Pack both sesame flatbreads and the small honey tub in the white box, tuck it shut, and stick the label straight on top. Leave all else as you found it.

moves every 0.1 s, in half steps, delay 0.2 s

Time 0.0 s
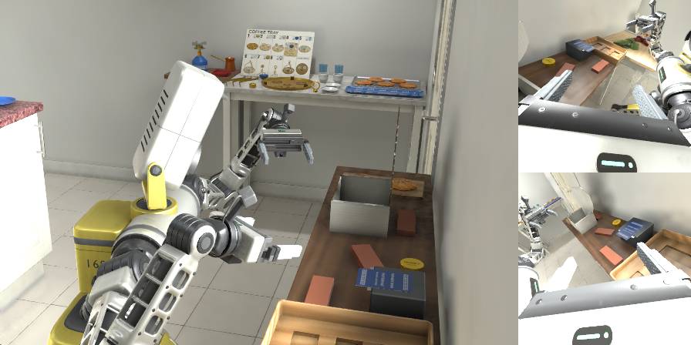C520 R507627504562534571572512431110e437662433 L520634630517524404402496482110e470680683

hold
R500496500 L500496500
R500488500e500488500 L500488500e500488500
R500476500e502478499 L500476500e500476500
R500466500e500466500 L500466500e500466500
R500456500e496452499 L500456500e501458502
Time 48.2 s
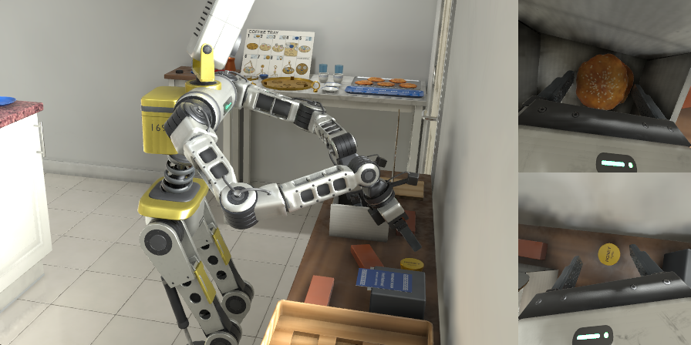C520 R591664577559581507511500401086e490638564 L575678637534594492477499403104e540625712

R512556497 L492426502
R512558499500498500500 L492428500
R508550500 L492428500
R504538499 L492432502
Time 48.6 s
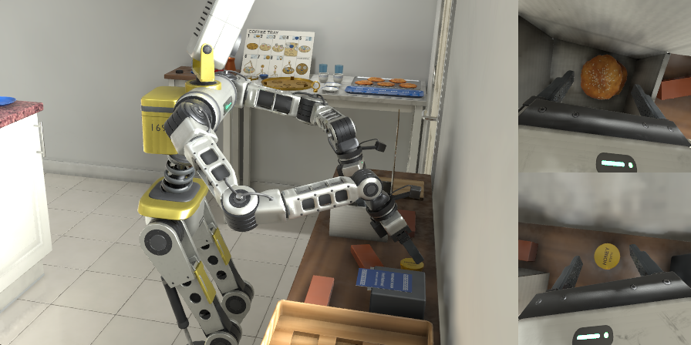C520 R594673576558581507512500401086e491640566 L574665638534594492477499403104e541620713

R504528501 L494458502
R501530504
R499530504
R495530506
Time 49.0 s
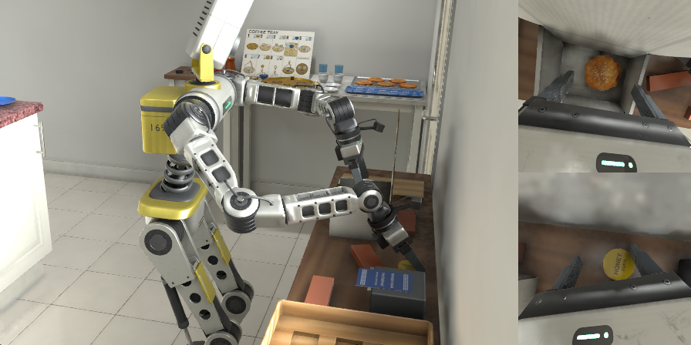C520 R596678576560579506512498401086e491643568 L572653638534594492477499403104e542613713

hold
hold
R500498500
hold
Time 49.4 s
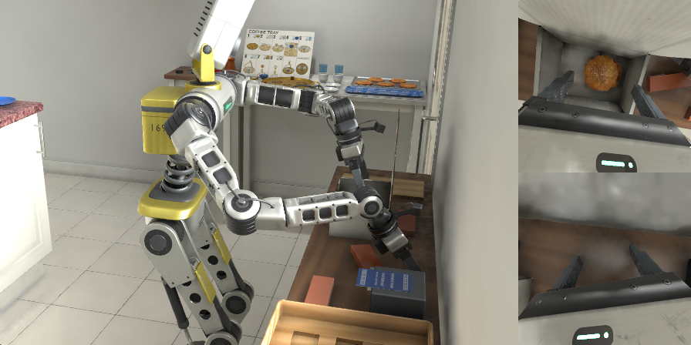C520 R595682577558581507512500401086e491644568 L572653638534594492477500403104e542613713

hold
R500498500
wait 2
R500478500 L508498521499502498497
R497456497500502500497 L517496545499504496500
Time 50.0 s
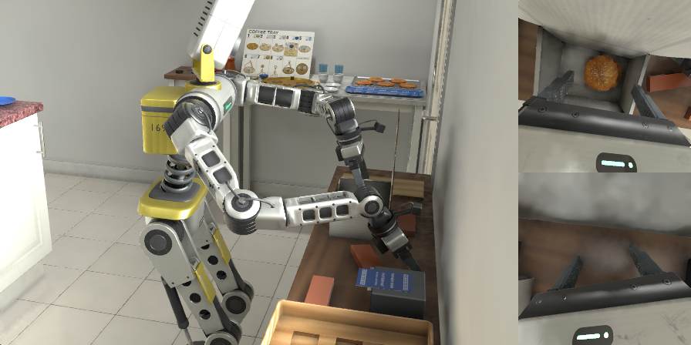C520 R595682576558581508512500401086e491643568 L572653638534594492477500403104e542613713

R480448487500512500500 L525494570496504495493
R460454478499524502500 L531492585496506495486
R448464472499530504500 L533490590496508493500
R445472470501532502500 L535490590495510491489
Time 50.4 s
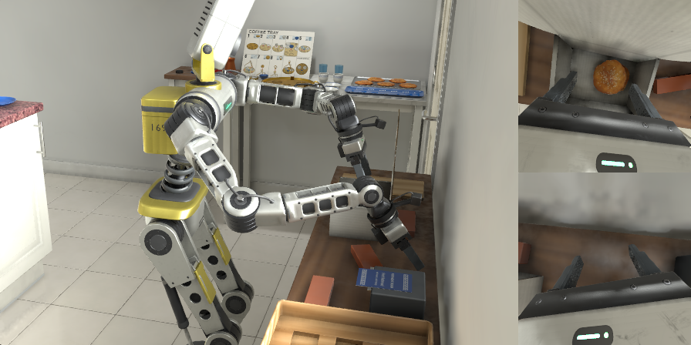C520 R592673574558581503506500400083e488640564 L577652650537592489475499403087e545614729

R445478468501532502500 L538488587495512489500
R447480470501530504497 L541486584494512487486
R455484476501526504500 L545484583494514485500
R467488480499520502500 L547482582491518484482
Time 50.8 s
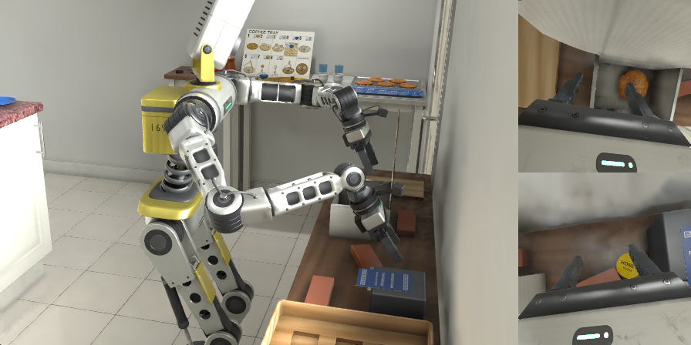C520 R581667569557582491484500401083e481638560 L584650667542589483468497405076e543615745

R483494491 L548478580491520482500
R495498497500502500500 L551476575490520480483
L550474564489522478500
R500500500 L548474550489522478482
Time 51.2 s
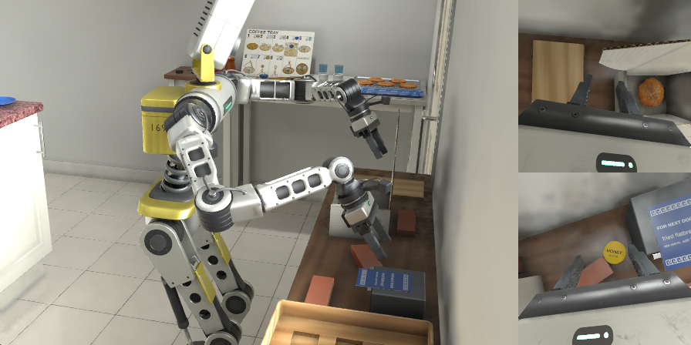C520 R574664565553583483470500405080e476636557 L594646685550582472455496411044e537616765

L542474521487522479500
L532474488487522479492
L518480463491518482500
L509486453494512487500
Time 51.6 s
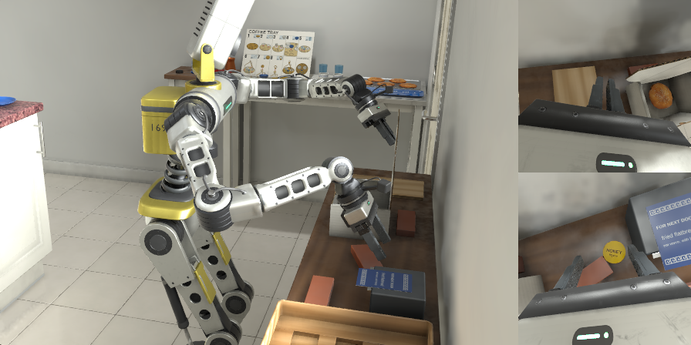C520 R574664564554583483470500405080e476636557 L606639695557568454438498421000e530618775

L503494468
L501498489
hold
hold
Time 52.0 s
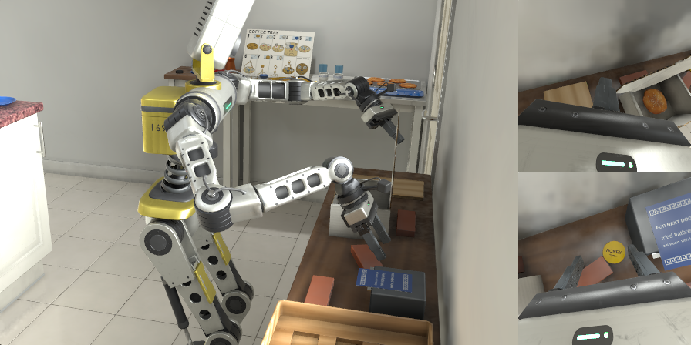C520 R574664564553583483470500405080e476636557 L608637688558562447432500426000e532619772

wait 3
R498502501
hold
R500500500
hold
hold
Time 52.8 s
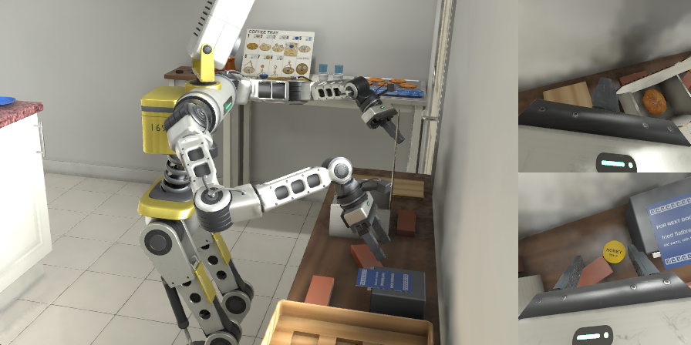C520 R573665564554583483470500405080e476636557 L608637688558562447433500426000e532619772

R496502499500510500500
R489504499500520500500
R485506498500528500500
R480508497499534498497
R479510498498536499500
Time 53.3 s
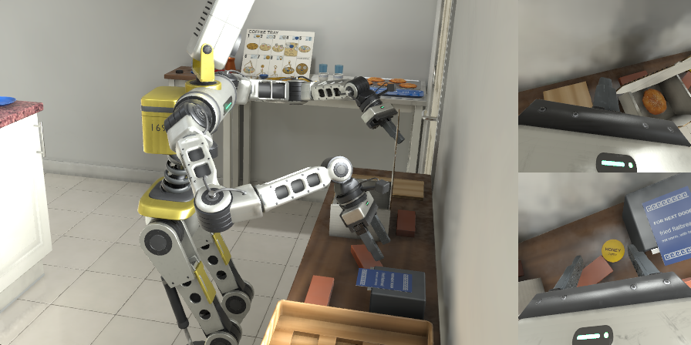C520 R572665564552583477460500408080e476637558 L608637688558562447433500426000e532619772

R480510497498538501500
R484508496500538500500
R488510495499538498500
R500514492498536499500e527508515
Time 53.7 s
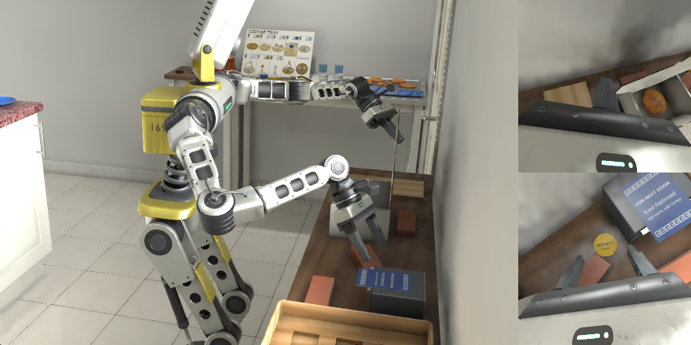C520 R568667564544582463436499423077e479640560 L608637688558562447433500426000e532619772

R514518490498536501495e539494513 Le499494504
R533526484500536500500e551486518
R546534480499530498500e555486523
R533540484499518498500e534490515
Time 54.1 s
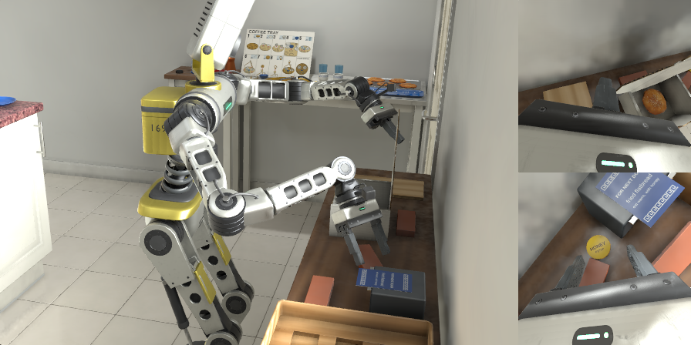C520 R569671562532581452417499444072e487640563 L608637688558562447433500426000e532618773

R514542492e511500507
R503536495
R499528498
R500514500
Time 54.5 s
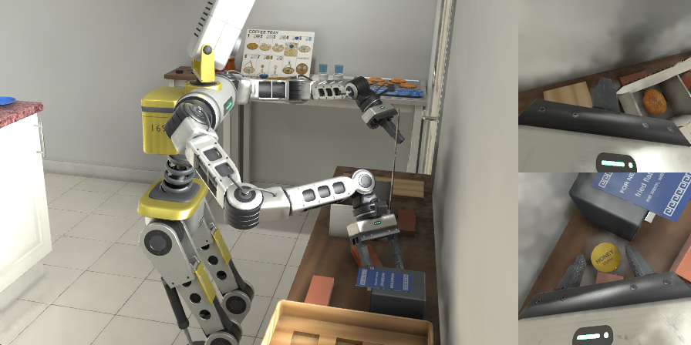C520 R575678559527581448411500455072e492639566 L608637688558562447433500426000e532618773

R500504500
hold
hold
R500500500500500500478
hold
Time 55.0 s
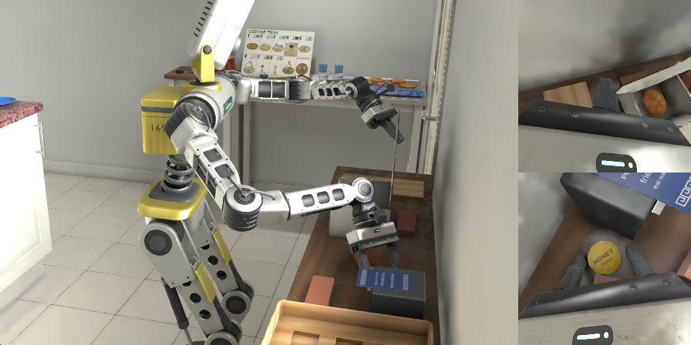C520 R575682558527581448411500454072e491640566 L608637688558562447433500426000e532618773

hold
hold
R502496499
R501480498
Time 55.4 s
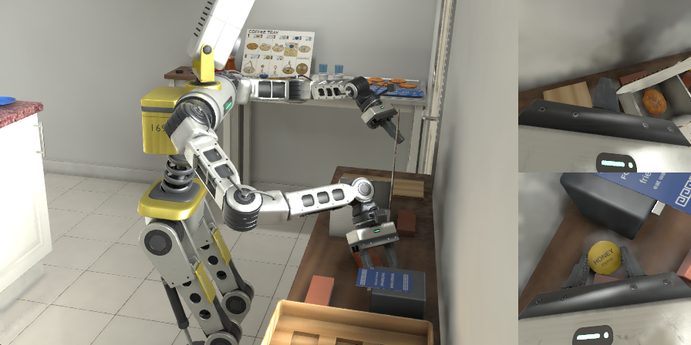C520 R575682558527581448411500454054e491640566 L608637688558562447433500426000e532618773

R499462496
R498440494500498500500
R498428499500494500500
R491440519500482500500
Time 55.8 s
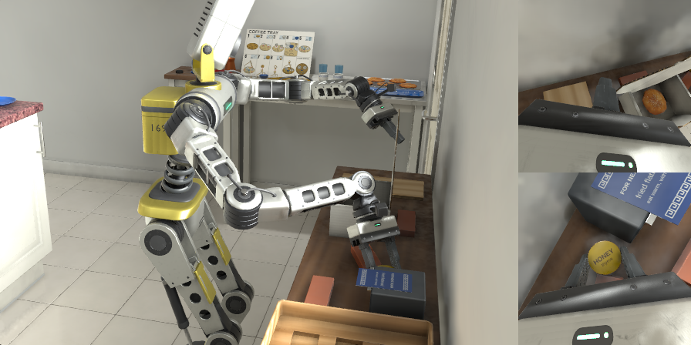C520 R575674558527581448411500454054e491637565 L608637688558562447433500426000e532618773

R485462540501470502500
R481474549500466500500
R482478551500464500500
R482482551500462500500
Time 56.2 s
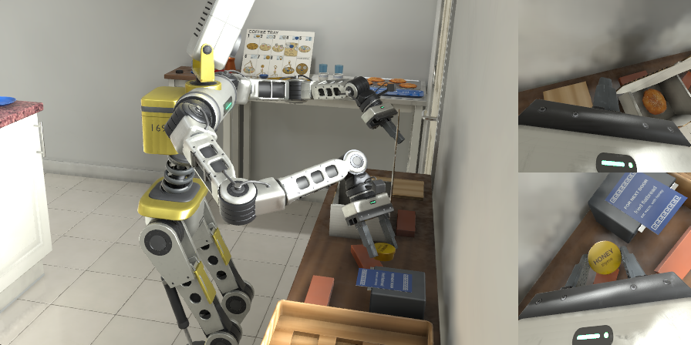C520 R572664565537581454422500437054e487634561 L608637688558562447433500426000e532618773

R482482551500462500500
R482482551500464500500
R480482554501464502500
R480482554501464502500
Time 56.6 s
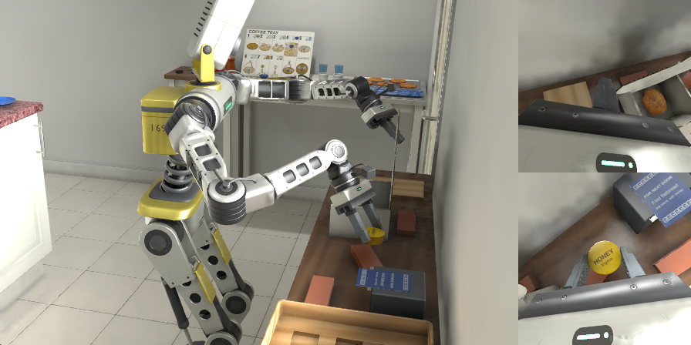C520 R568660575548581465441500420054e483632558 L608637688558562447433500426000e532618773

R480482552500464500500
R480482554500462500500
R483482555502462499500
R490484557502464499500
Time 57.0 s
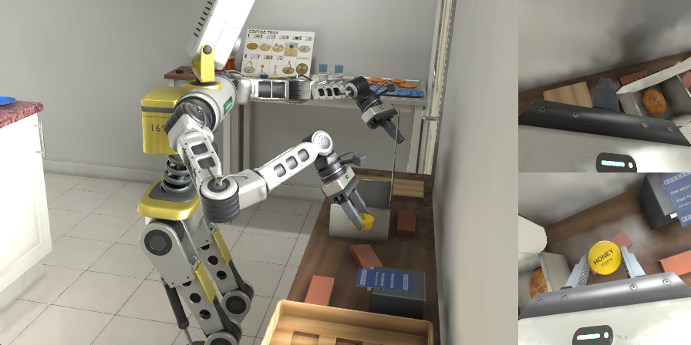C520 R564656587555581479465500406054e479630556 L608637688558562447433500426000e532618773

R494488558501464502500
R502488562500462500500
R507490565500464500500
R513494567500464500500
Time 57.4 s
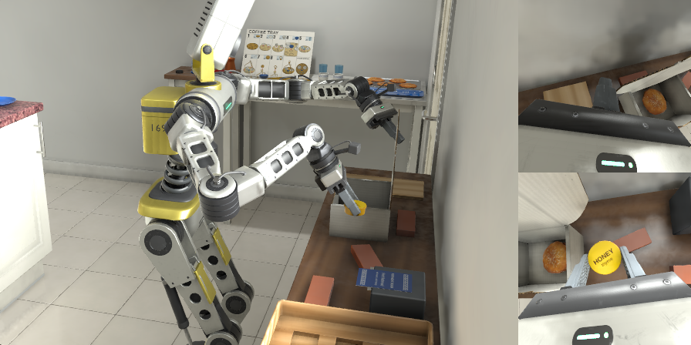C520 R562653602559581498497500400054e479629555 L608637688558562447433500426000e532618773

R522496568500464500500
R527498571502462499500
R529498571502462499500
R530498573500464500500
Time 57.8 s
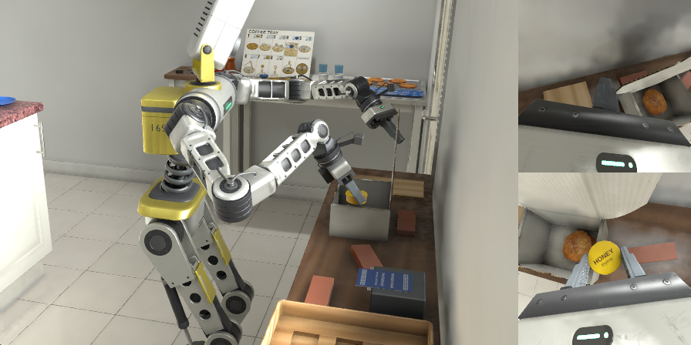C520 R566652617556581515526500403054e488632560 L608637688558562447433500426000e532618773

R528498573500464500500
R528500573500464500500
R529500571500464500500
R529498571502464499500
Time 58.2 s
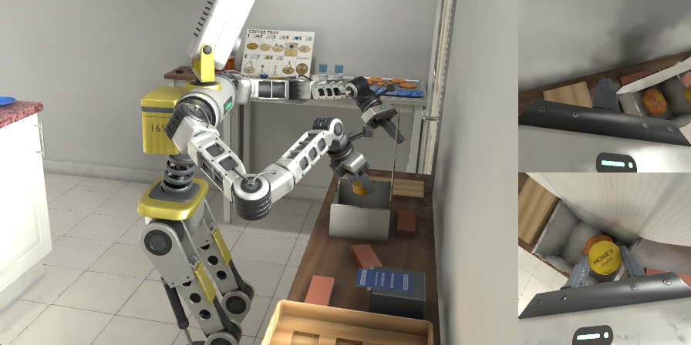C520 R573651633550581530552500414054e499634569 L608637688558562447433500426000e532618773

R527498571502464499500
R527498571499464498500
R526500567499464498500
R521500556500470500500
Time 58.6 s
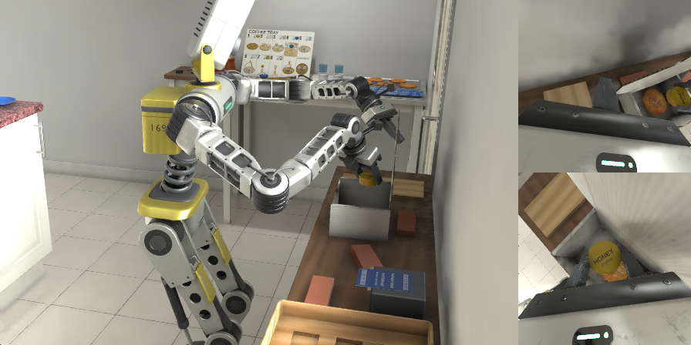C520 R579651649539581543574500432054e509633579 L608637688558562447433500426000e532618773

R514498542502478499500
R508498521
R502500506500498500500
R500500500
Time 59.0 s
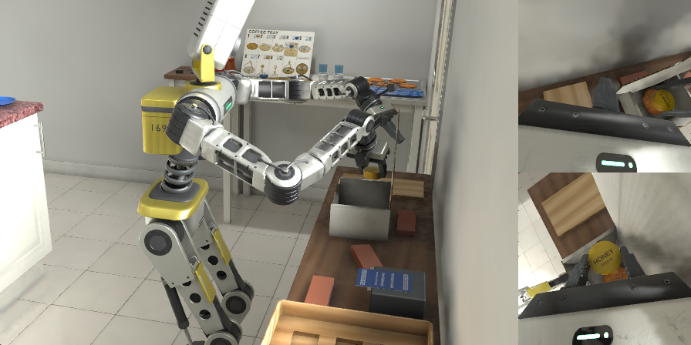C520 R583651659532581550584500446054e515632586 L608637688558562447433500426000e532618773

hold
R500502500
R499518502
R497540505
R499562504
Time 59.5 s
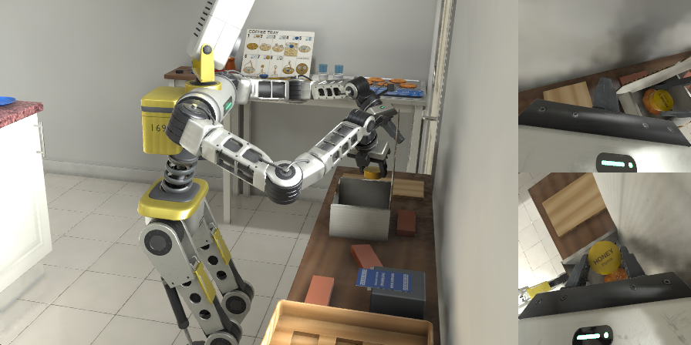C520 R583653659531581549584500446054e515633587 L608637688558562447433500426000e532618773

R500576500499500498500
R499584498
R500582500
R500566500
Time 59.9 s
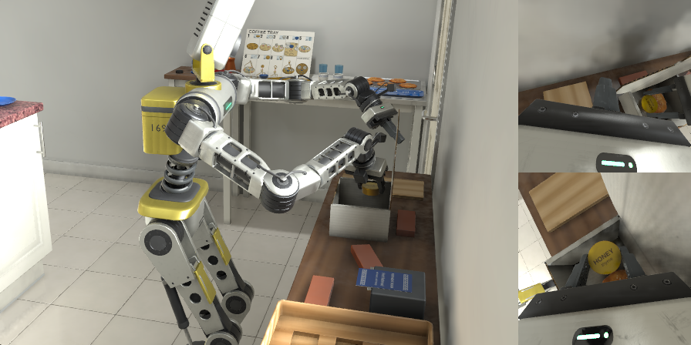C520 R582669660532581549584500446054e511640587 L608637688558562447433500426000e532618773

R500548500
R499530498
R500516500500500500515
hold
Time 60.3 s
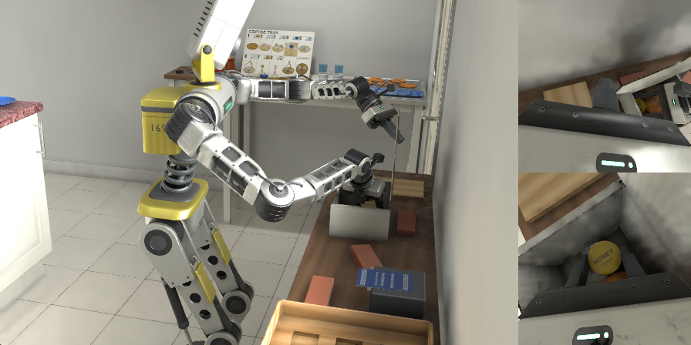C520 R582680660532581549584500446054e509644588 L608637688558562447433500426000e532618773

hold
hold
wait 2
R498476501
R494446502
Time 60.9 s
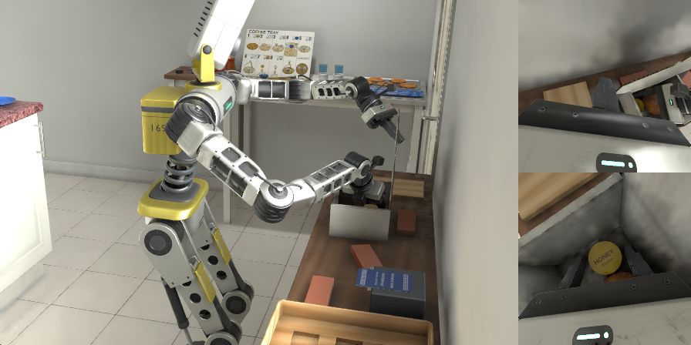C520 R582681660532581549584500446069e509645588 L608637688558562447433500426000e532618773

R490420501
R489404499
R485404486500502500500
R478416467502504499495
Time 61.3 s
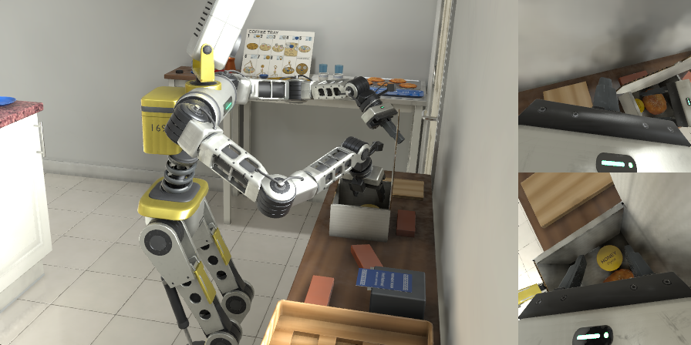C520 R581668660532581549584500446069e510641586 L608637688558562447433500426000e532618773

R469446436503508497500
R464474413503510497493
R463490403503510497500
R465492402503512497493
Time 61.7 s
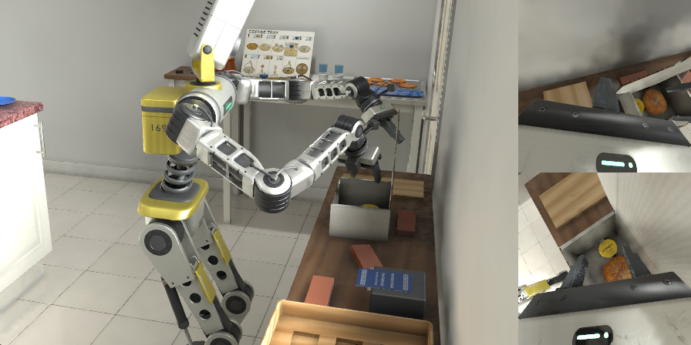C520 R574652647537579548581499441059e505634574 L608637688558562447433500426000e532618773

R471488400503516497500
R478486398505518494490
R488484397506520492500
R494482395506524492488
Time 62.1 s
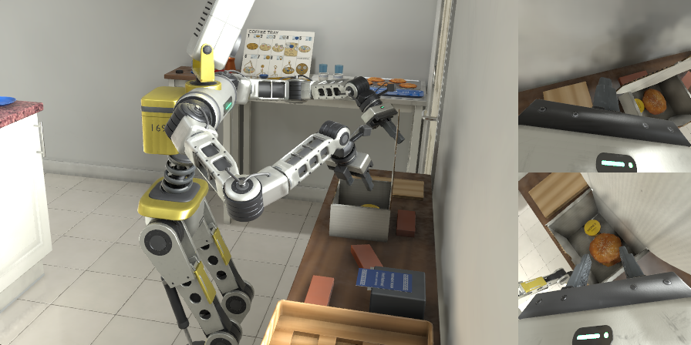C520 R568649624545576546573498432042e487632560 L608637688558562447433500426000e532618773

R500478394506528492500
R505476396508530491487
R515474402508532491500
R528474410507532489491
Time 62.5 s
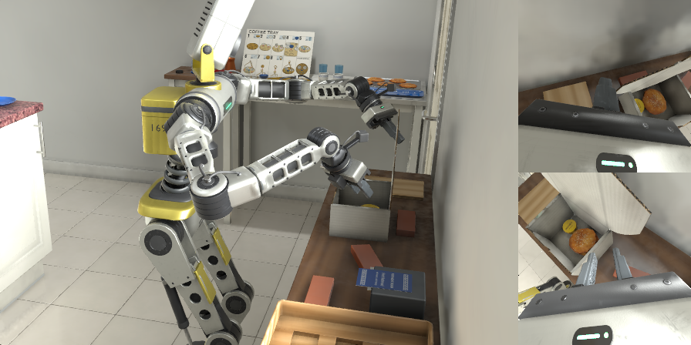C520 R567644601559571539557498418017e471626552 L608637688558562447433500426000e532618773

R548474444507532489500
R565476481507530489494
R567482507506524492500
R556488519503516495500
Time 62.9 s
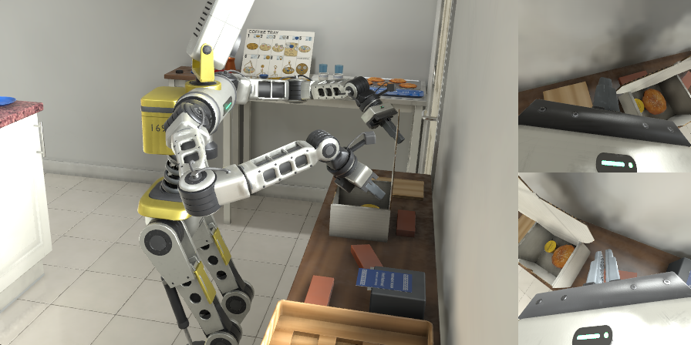C520 R577639588572564527536499407000e472626552 L608637688558562447433500426000e532618773

R532492516
hold
hold
hold
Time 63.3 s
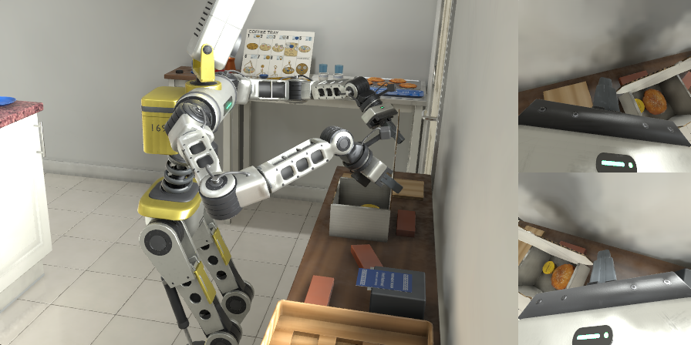C520 R585637590575562523529500404000e480628555 L608637688558562447433500426000e532618773

R503502510 L497502490499502498500
R504502520 L494502481
R499500525 L485502477
R491500526502502499500 L477500480
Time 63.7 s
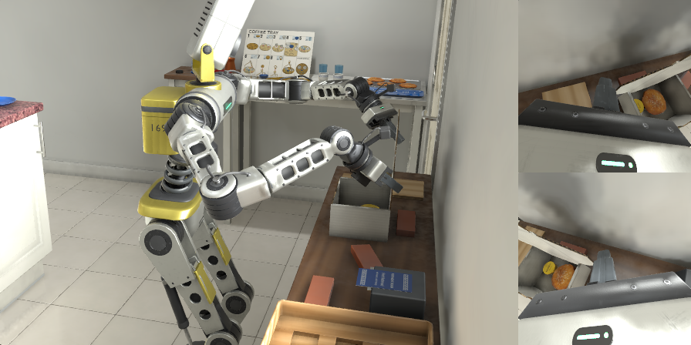C520 R585637592575562523529500404000e480628555 L607637686558561446432500427000e532618772

R476500526 L467500487
R466500527 L460500491
R460500535 L450500486
R461500543 L444500479498504501500
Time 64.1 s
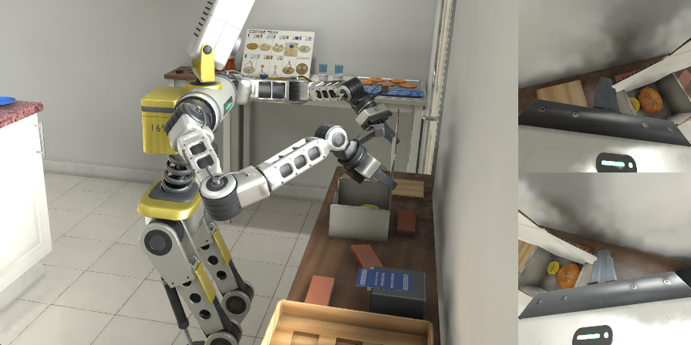C520 R582637596576561522528500404000e480629555 L602637684559562447433501426000e532618772

R463500544 L448500478
R467500545500496500500 L453500474500504500500
R479500535500486500500 L463500473500514500500
R489502526500476500500 L477502480498524501500
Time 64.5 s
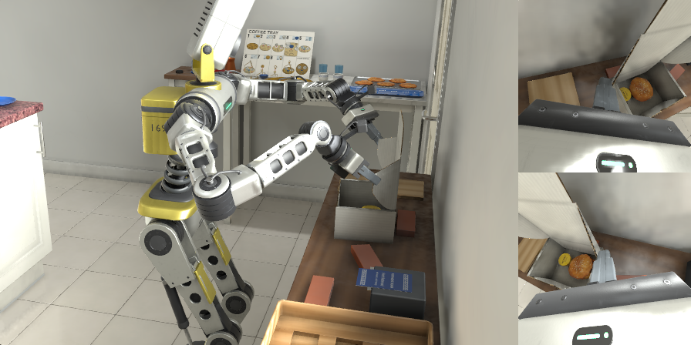C520 R572637606576561523529500404000e476629554 L589637680558561446431501427000e531619774

R497502518500468500500 L489502484500532500500
R500502513501464502500 L494502487501536502500
R501500510501464502500 L497500488501536502500
R503500510500464500515 L499500490500536500515
